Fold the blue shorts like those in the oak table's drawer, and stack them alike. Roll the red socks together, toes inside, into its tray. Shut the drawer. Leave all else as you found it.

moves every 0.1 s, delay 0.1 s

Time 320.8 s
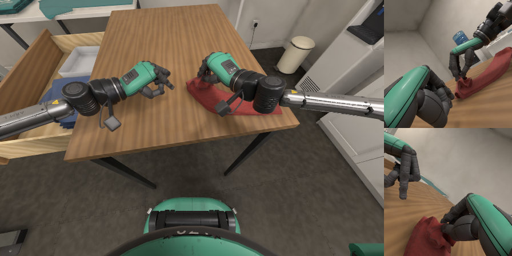C560 R507574342459572556458430558000t515541625i522553626m503550625r488547622l473549609e615542267 L481574332557571542443571458000t521456581i517452625m506456574r490460566l478461560e377545249 E500546

R504512495508500505500
R506517492506500504500
R506516491
R505509493e503502494
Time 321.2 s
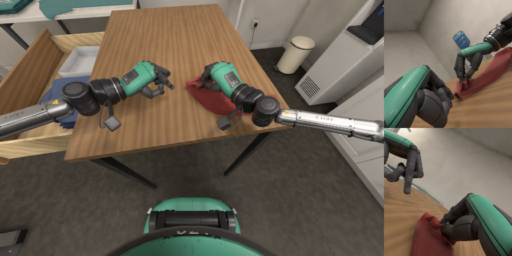C560 R508578340454563563463423551000t515541625i522553626m503550625r488547622l473549609e616549262 L481574332557571542443571458000t521456581i517452625m506456574r490460566l478461560e377545249 E500546

R502504496
hold
hold
hold
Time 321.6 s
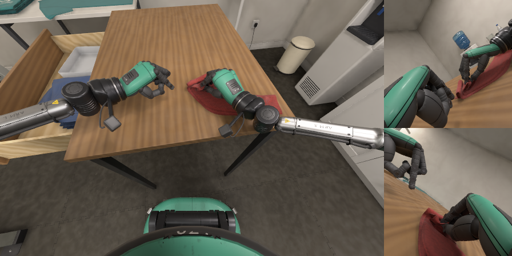C560 R509580339454563563463422551000t515541625i522553626m503550625r488547622l473549609e616548262 L481574332557571542443571458000t521456581i517452625m506456574r490460566l478461560e377545249 E500546

hold
R501499499t505539478i497475488m501491495r500502500l499501500
R501498499t502519490i498490495m501501498r500508500l499506500
R501497499t500495498i499509500m501513500r499517500l499516501
R501497499t500485500i500514500m501516501r500514500l500518500
R501497499t501482500i500516499m501516500r501508499l500512500
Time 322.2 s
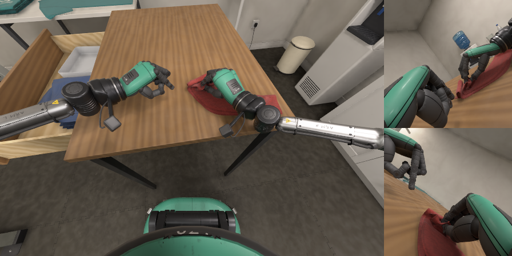C560 R509579338454563563463422551002t515540623i521557626m504557625r487559622l472560610e617548262 L481574332557571542443571458000t521456581i517452625m506456574r490460566l478461560e377545249 E500546

R501497499t500487501i500509499m500508500r501507500l501507499
R500497499t500492500i500502499m500502500r500505500
R500497499t500494501i500498500
R500497499
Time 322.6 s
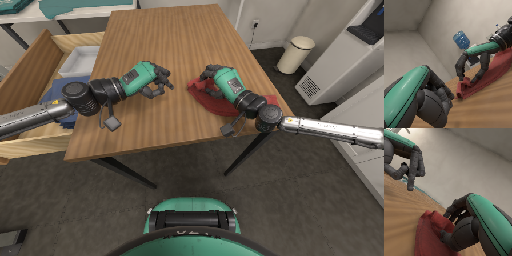C560 R510578338454563563463422551026t515527623i521569625m504568625r488567622l473570609e617547261 L481574332557571542443571458000t521456581i517452625m506456574r490460566l478461560e377545249 E500546

R501498499
R501499499
R501499499
Rt499498501
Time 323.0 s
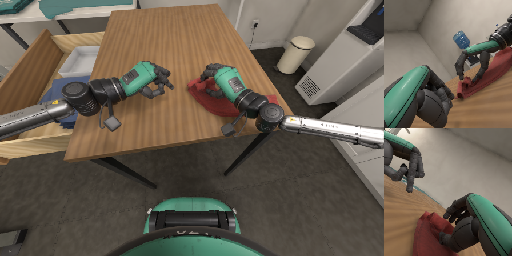C560 R510577338454563563463422551028t515524624i521567625m504567625r488568622l473570609e617547261 L481574332557571542443571458000t521456581i517452625m506456574r490460566l478461560e377545249 E500546

Rt499499501
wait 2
Rt499500500
R501499498t500498500i500502500m500502500r500502500l500502500
R502499496498500499500
R504497495496500497500t500497500
